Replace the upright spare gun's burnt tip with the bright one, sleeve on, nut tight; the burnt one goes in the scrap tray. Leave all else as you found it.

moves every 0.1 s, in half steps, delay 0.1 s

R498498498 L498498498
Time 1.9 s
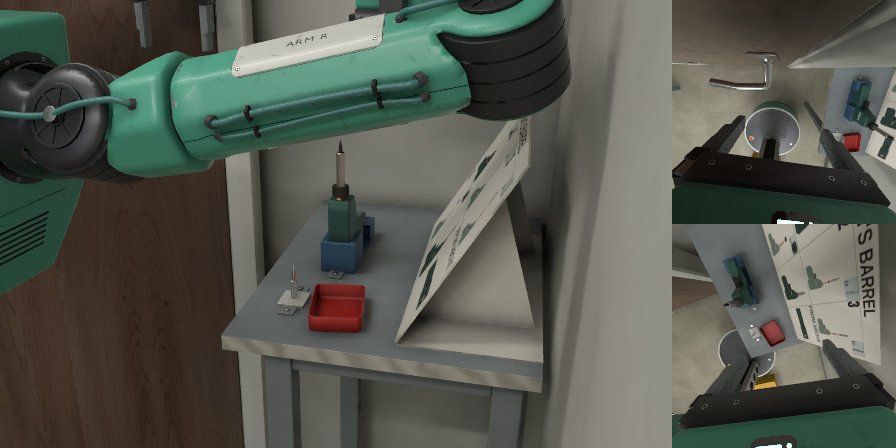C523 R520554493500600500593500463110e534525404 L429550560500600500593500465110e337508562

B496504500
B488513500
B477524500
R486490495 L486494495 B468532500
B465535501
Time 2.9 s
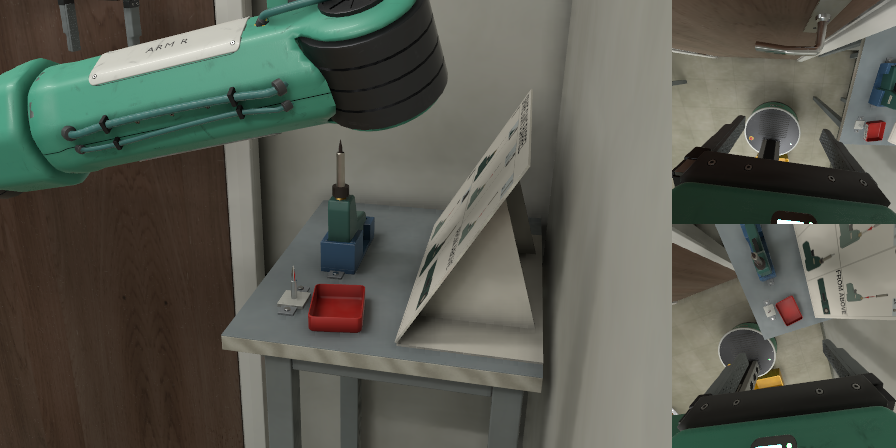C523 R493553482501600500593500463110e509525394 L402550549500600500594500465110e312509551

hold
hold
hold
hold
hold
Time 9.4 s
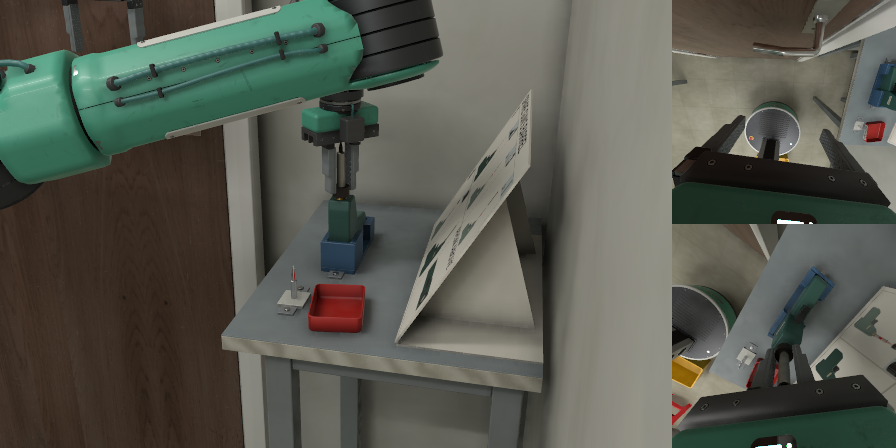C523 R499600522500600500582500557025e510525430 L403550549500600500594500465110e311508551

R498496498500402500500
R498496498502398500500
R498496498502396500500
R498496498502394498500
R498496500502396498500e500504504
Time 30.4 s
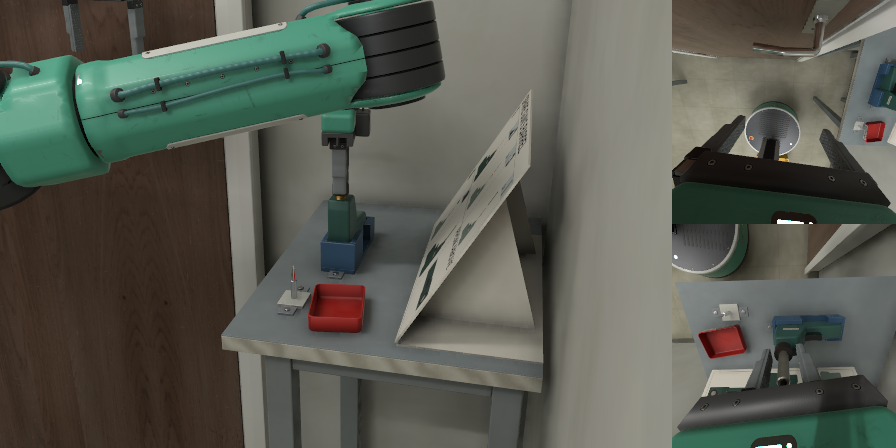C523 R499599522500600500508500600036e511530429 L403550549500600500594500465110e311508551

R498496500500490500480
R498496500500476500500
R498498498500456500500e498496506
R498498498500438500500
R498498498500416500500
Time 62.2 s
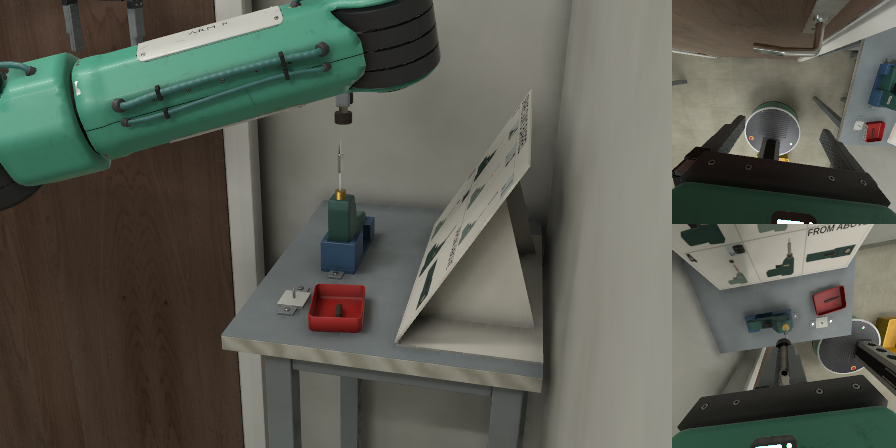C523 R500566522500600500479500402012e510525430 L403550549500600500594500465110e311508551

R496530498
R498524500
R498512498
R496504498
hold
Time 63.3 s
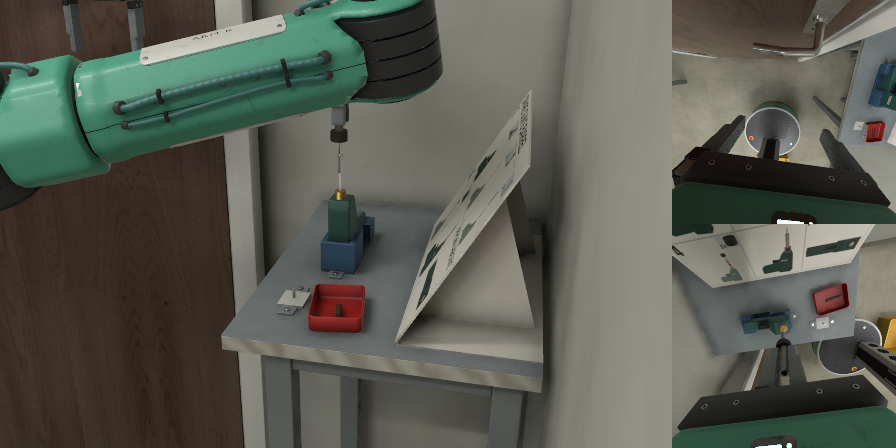C523 R499573522500600500479500402012e511528429 L403550549500600500594500465110e311508551

R498508498
R498508498
R498508498
R498508498
R498508500
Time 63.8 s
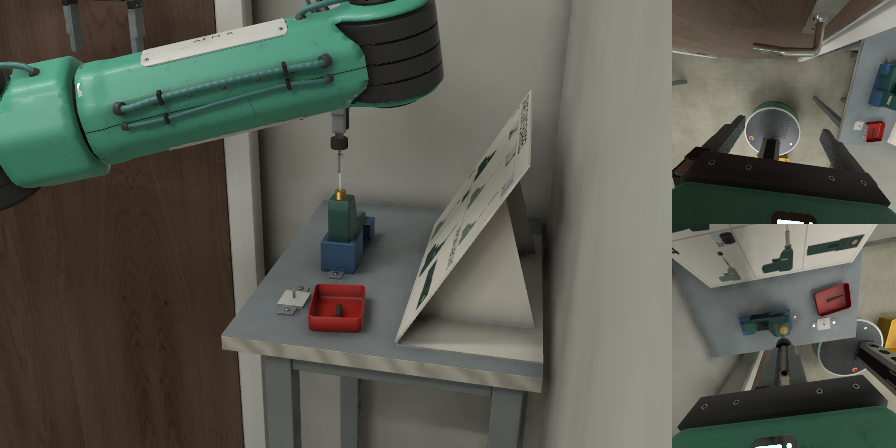C523 R499576522500600500479500402012e511529429 L403550549500600500594500465110e311508551

R496508500
R496508498
R498508498
R498508498
R496508498
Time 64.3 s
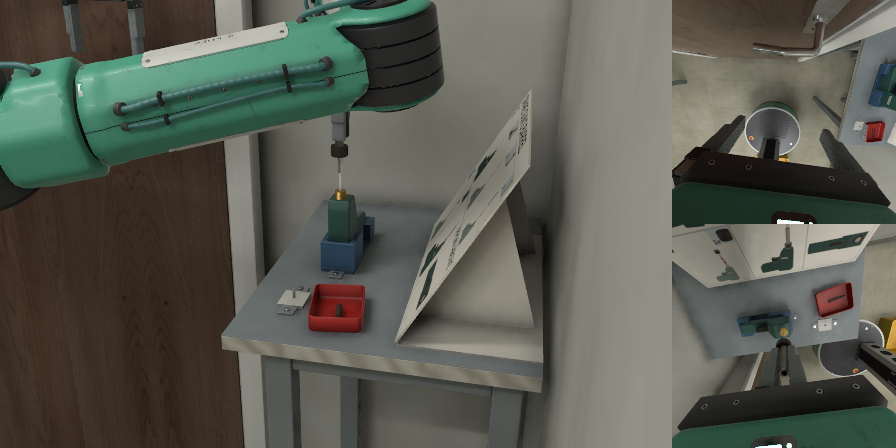C523 R499579522500600500479500402012e511530429 L403550549500600500594500465110e311508551

R496508498
R498508498
R498508498
R498508498
R496508500
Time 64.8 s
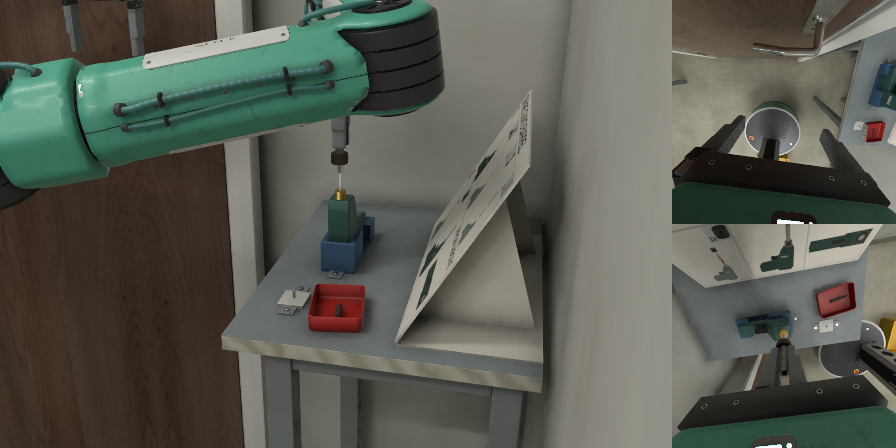C523 R499582521500600500479500402012e512531428 L403550549500600500594500465110e311508551

R496508500
R498506498
R498506498
R498508498
R496508498
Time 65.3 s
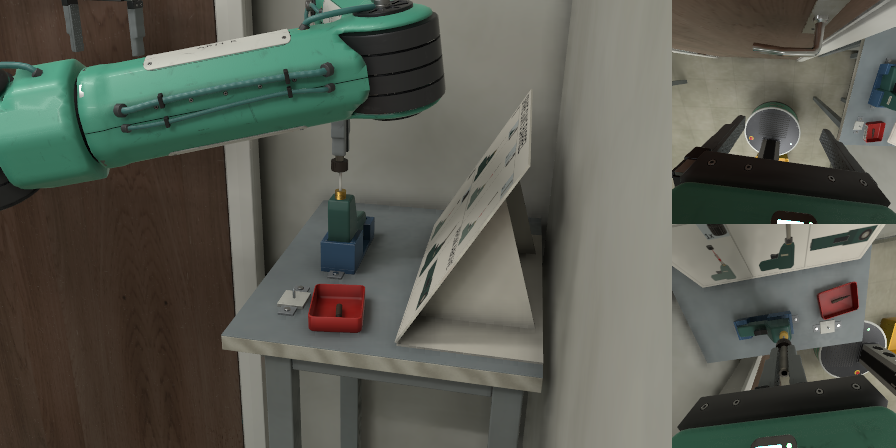C523 R499585522500600500479500402012e512532428 L403550549500600500594500465110e311508551

R496508498
R498508500
R498508500
R498508498
R496508498
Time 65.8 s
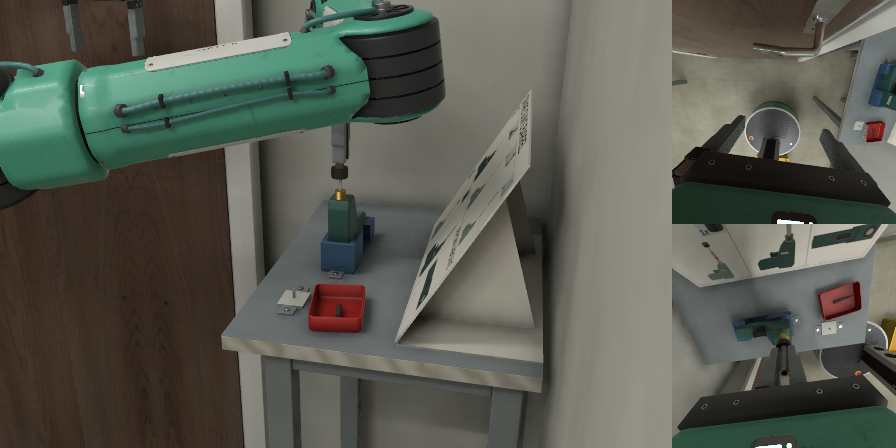C523 R499588522500600500479500402012e512533429 L403550549500600500594500465110e311508551

R496508498
R498508498e498496506
R498508498
R498506500
R496508498
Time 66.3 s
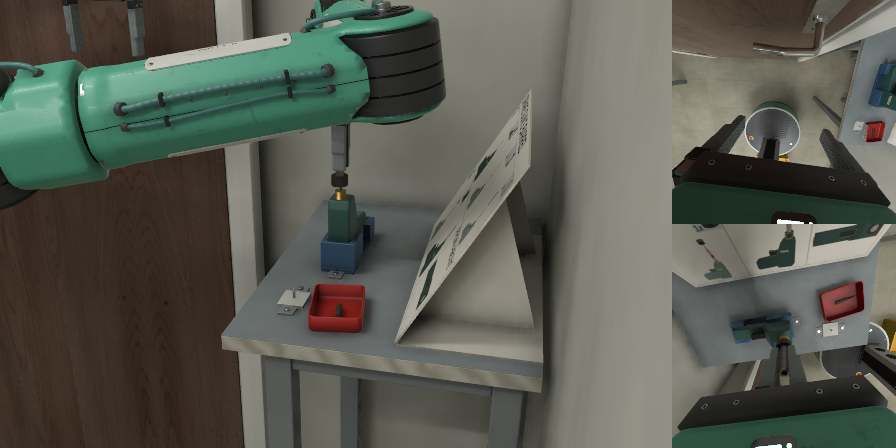C523 R499591522500600500479500402012e512533428 L403550549500600500594500465110e311508551

R498508498
R498508498
R498508498
R498508498
R498506500
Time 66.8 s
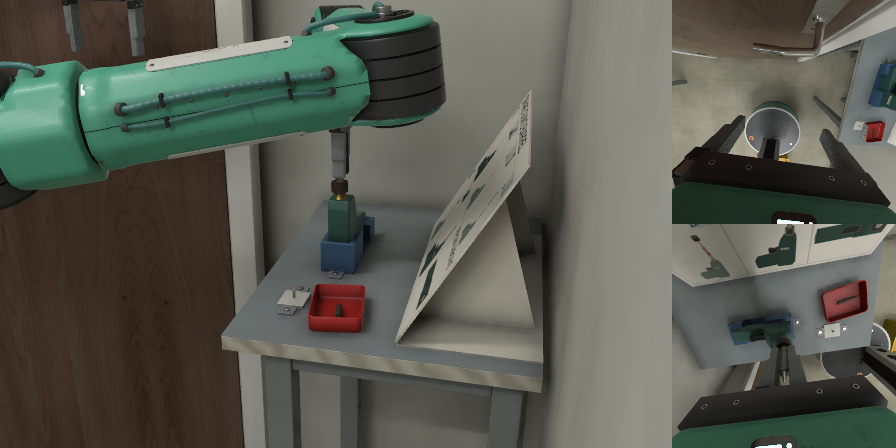C523 R499594522500600500479500402012e512534429 L403550549500600500594500465110e311508551

R496502500
hold
hold
R496498498500500500528
hold
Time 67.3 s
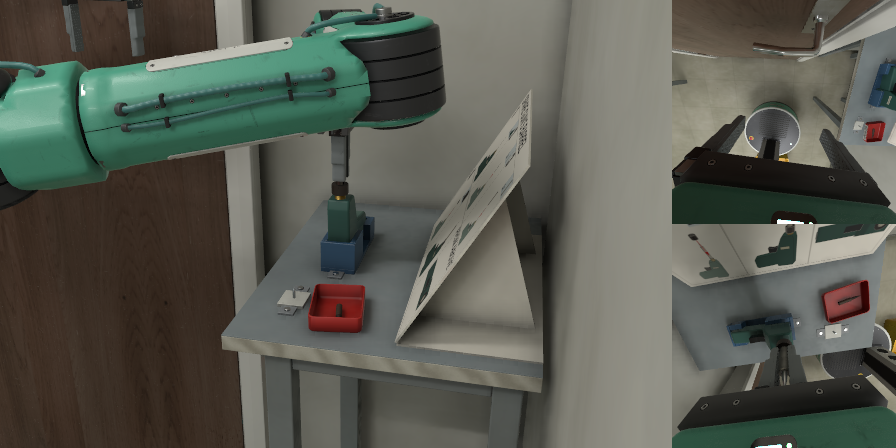C523 R499595522500600500479500402013e512535429 L403550549500600500594500465110e311508551

hold
hold
R500502498
R500510498
R498516498
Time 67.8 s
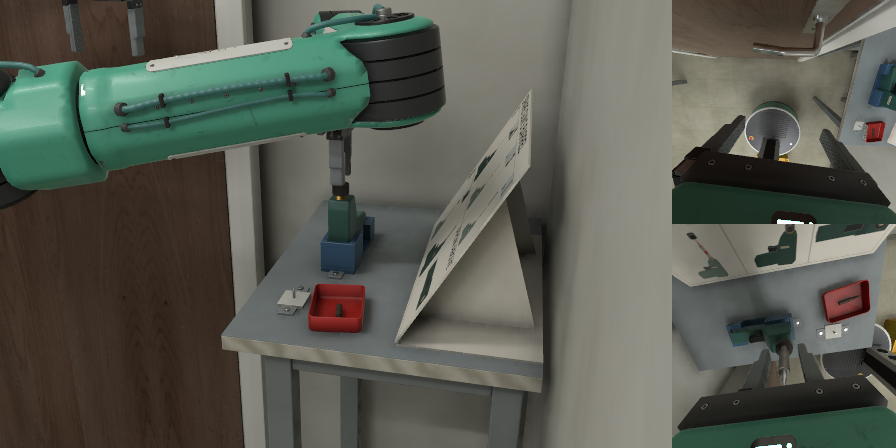C523 R499596522500600500479500402040e512535429 L403550549500600500594500465110e311508551

R498516498
R498512498
hold
R496500498
hold
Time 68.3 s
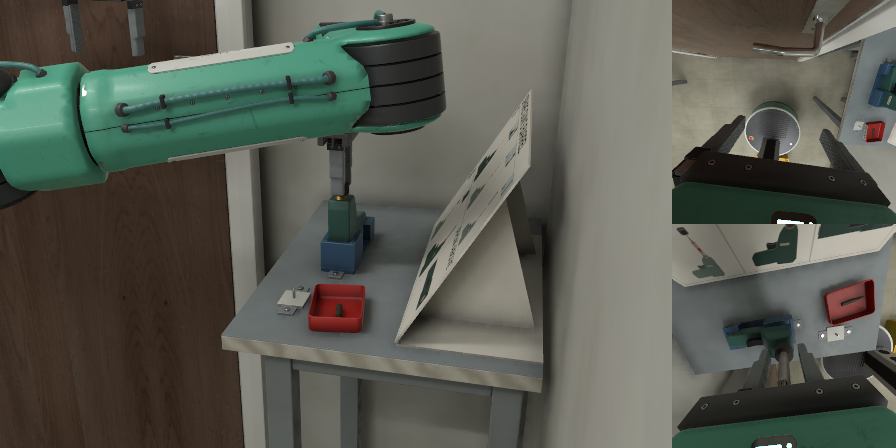C523 R499600521500600500479500402040e512536429 L403550549500600500594500465110e311508551

hold
hold
R500498498500508500476
R500498498500522500500
R500498498500542500500
R500498498500562498500
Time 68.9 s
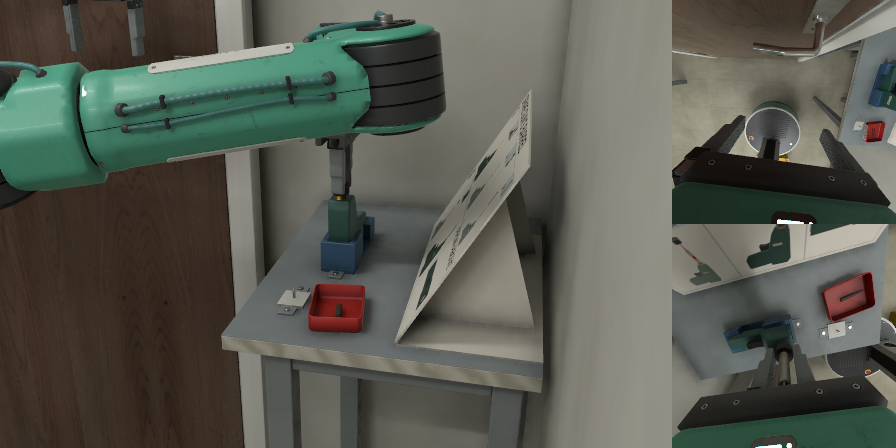C523 R499600521500600500468500405026e512536429 L403550549500600500594500465110e311508551

R498498498500586498500e498492504
R498498498500602498500
R498498498500608498500
R498498498500610498500
R498498498500612498500e498492504
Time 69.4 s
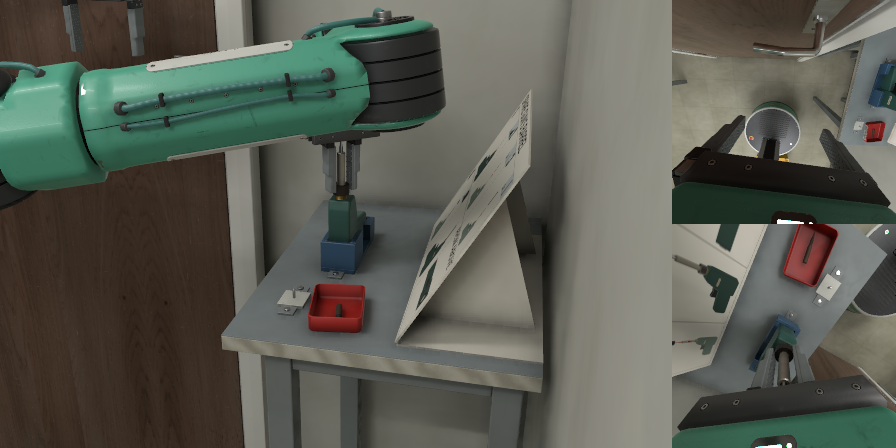C523 R499600521500600500407500464026e512536429 L403550549500600500594500465110e311509551

R500498498500610498500
R500498500500610498500
R500498498500610498500
R500498498500610498500e498494504
R500498498500612498500
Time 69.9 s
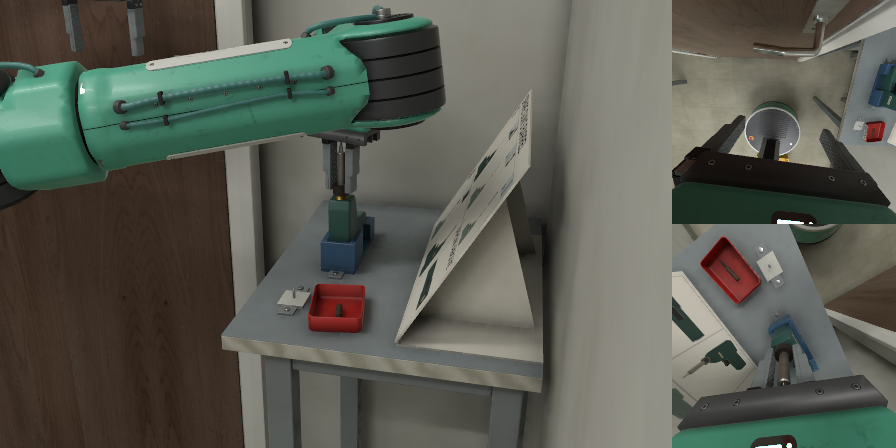C523 R499600521499600500422499562026e512535429 L403550549500600500594500465110e311508551

R500498498498612498500
R500498498498610498500e497490510
R500498498498610498500
R500498498498610498500
R500498498498610498500
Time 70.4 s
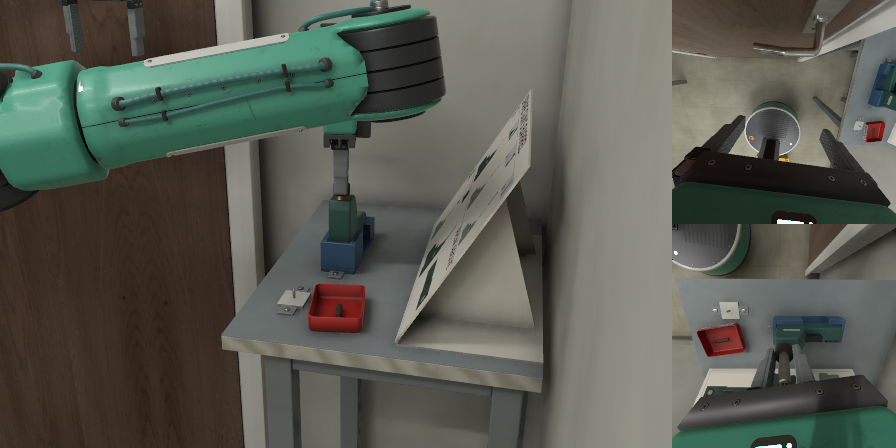C523 R499600521499600501514499599026e512533429 L403550549500600500594500465110e311509551

R500498498498610498500e498494506
R498498498498612500500
R498498498498604500500
R498498496500564498500
R498498496500522500500
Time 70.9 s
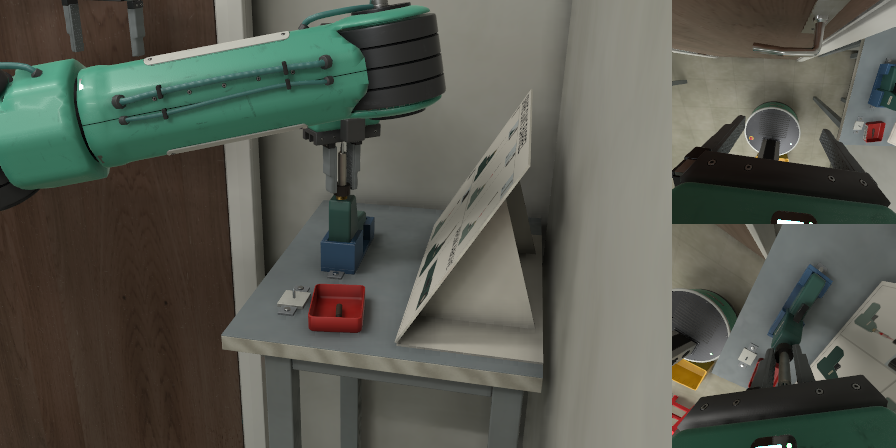C523 R499600521500600500590500544026e512533429 L403550549500600500594500465110e311509551

R498498498500504500500
hold
R498498498500498500510
R498498498500490500500
R498498498500478500500e498496506
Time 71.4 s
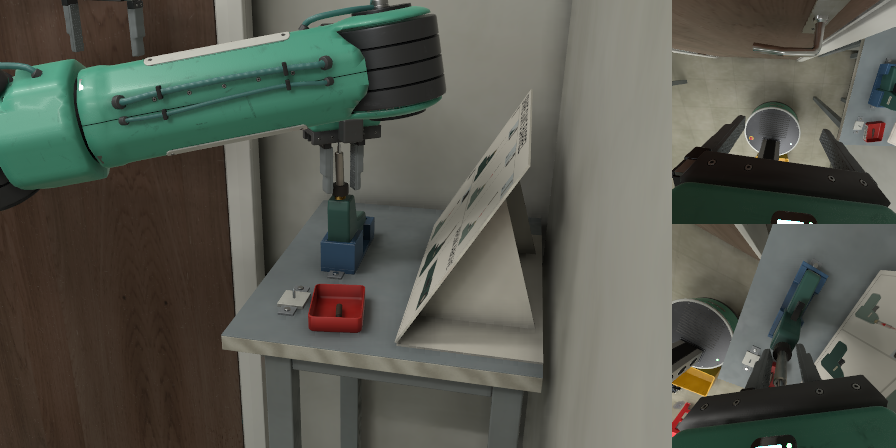C523 R499600521499600500591500541036e512533429 L403550549500600500594500465110e311509551

R498496500500458498500
R496496500500438498500
R496498498500418500500
R498498498500404500500e500504502
R500496498500398500500
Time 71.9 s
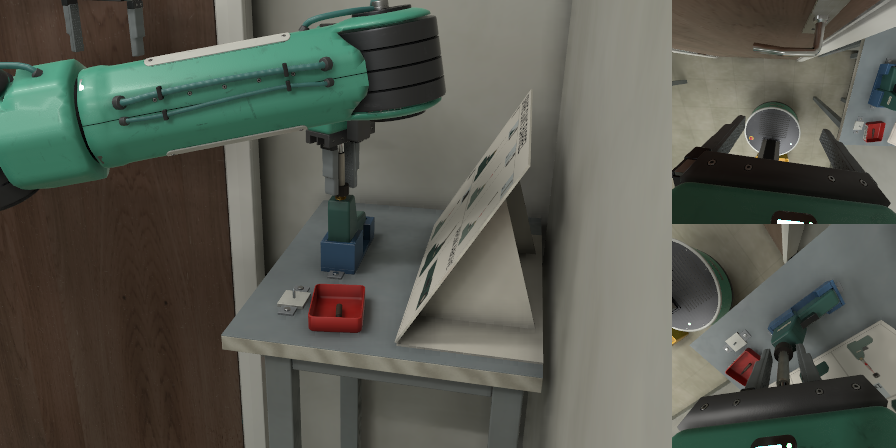C523 R499600521500600500556500583036e512533429 L403550549500600500594500465110e311509551

R498496498500394500500e499500508
R496498498500396500500
R496498500502396500500
R498498500502396500500
R498498498500394500500e499498508
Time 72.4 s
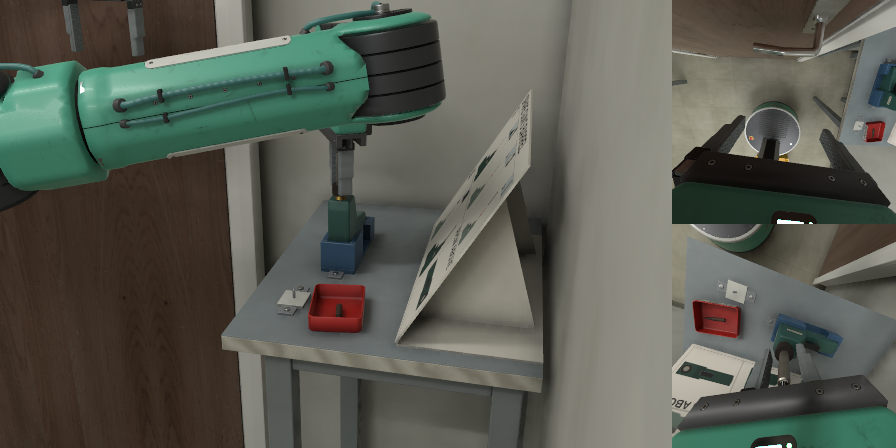C523 R499600521500600500462500592036e512534429 L403550549500600500594500465110e311509551

R498496498500396500500
R498496500500394500500
R498498498500394500500
R498498498500396500500
R498498498500396500500e500502502
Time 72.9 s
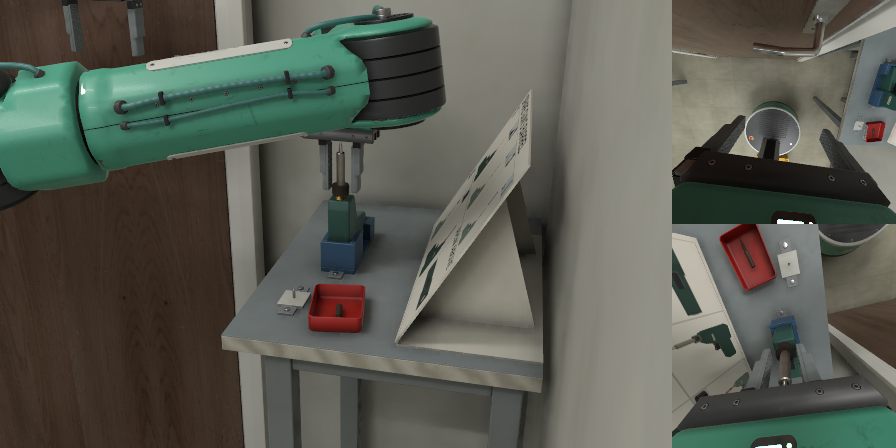C523 R499600521500600500402500519036e512535429 L403550549500600500594500465110e311509551

R498498498500396500500
R496496498500396500500
R496498498500396500500e498498506
R498498500500394500500
R498496500500394500500
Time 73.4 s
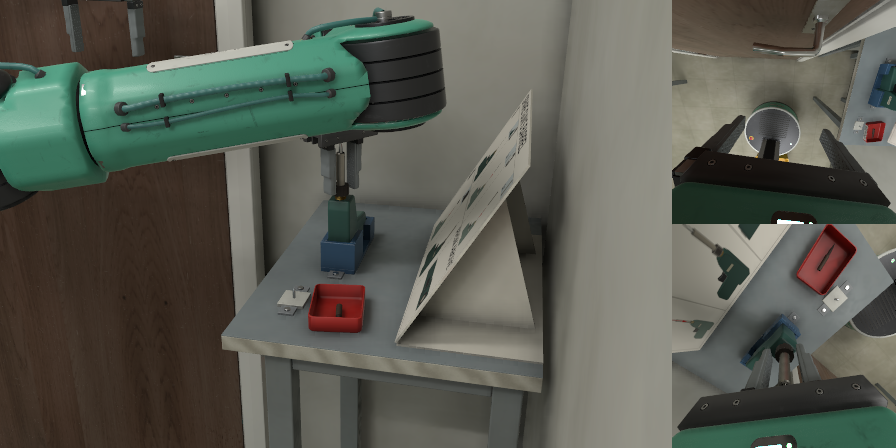C523 R499600521500600500430500429036e512536429 L403550549500600500594500465110e311509551

R498498498500396502500
R498498498500396502500e500502502
R498498498500396500500
R498496500500396500500
R498498498500396500500
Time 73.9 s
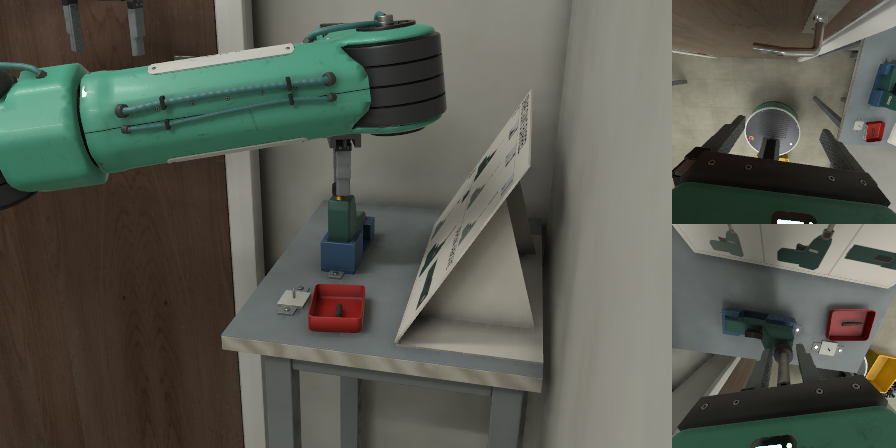C523 R499600521500600500521500402036e512537429 L403550549500600500594500465110e311509551

R498498498500396500500e500502502
R498496498500396500500
R496496500500396500500
R498498498500396500500e498498506
R498498498500402500500
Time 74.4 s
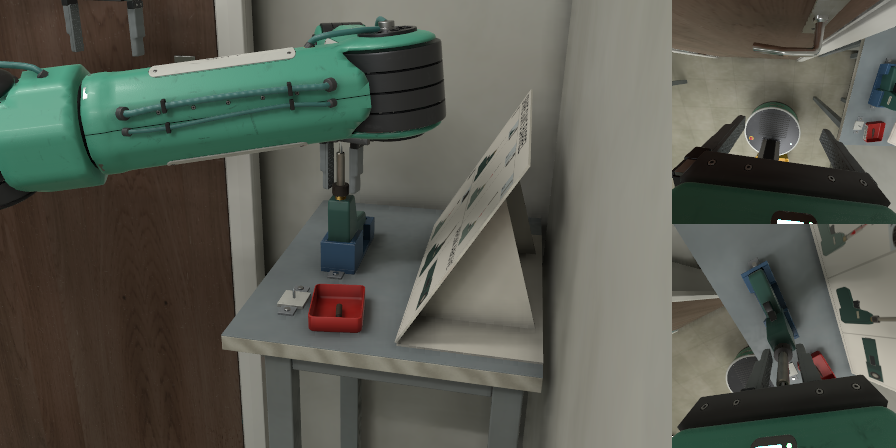C523 R499600521500600500593500463036e513538429 L403550549500600500594500465110e311508551

R498496498502438500500
hold
R498498498500498500500
hold
R498498500500502500480
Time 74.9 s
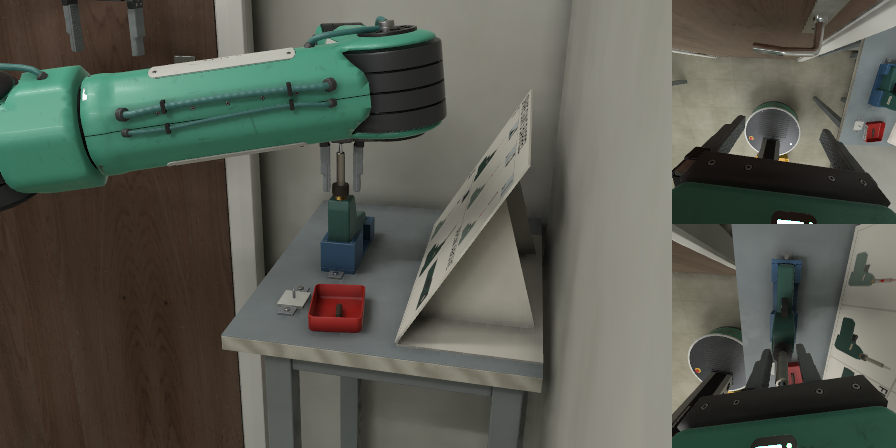C523 R499600521500600500600500500036e513538428 L403550549500600500594500465110e311509551

R498498500500510500500
R498498498500522498500
R498498498500542498500
R498498498500562500500
R498496498500582500500e498494506
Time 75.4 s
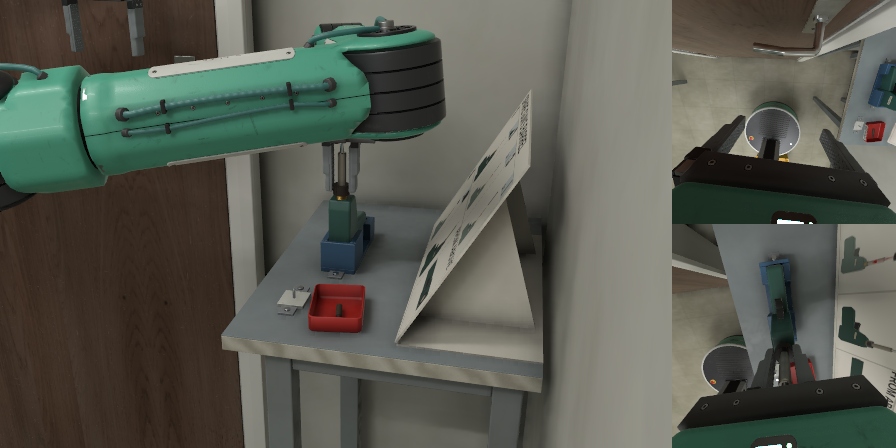C523 R499600521500600500597500476026e512538428 L403550549500600500594500465110e311509551

R498496498500596500500
R498498498500604500500
R498498498500604498500
R498496500500604498500e498494506
R498496500500606500500
